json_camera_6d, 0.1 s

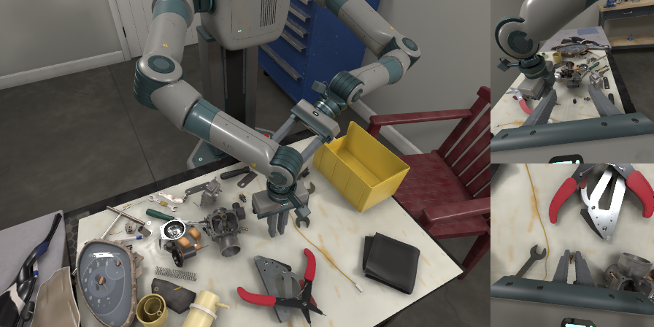R 84 182 905, 1 68 73, -94 26 -23, 15. L 88 -10 881, -68 73 4, -60 -59 53, 80. Camera 815, 1 -68 -74
{"right": {"position": [0.084, 0.182, 0.905], "rotation": [0.345, 0.687, -0.639, -0.939, 0.256, -0.231], "gripper": 0.015}, "left": {"position": [0.088, -0.010, 0.881], "rotation": [-0.408, -0.341, -0.847, -0.604, -0.595, 0.531], "gripper": 0.080}}

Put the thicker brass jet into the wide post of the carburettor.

{"right": {"position": [0.083, 0.187, 0.911], "rotation": [0.352, 0.688, -0.635, -0.936, 0.256, -0.242], "gripper": 0.015}, "left": {"position": [0.088, -0.010, 0.881], "rotation": [-0.408, -0.340, -0.847, -0.605, -0.594, 0.530], "gripper": 0.080}}
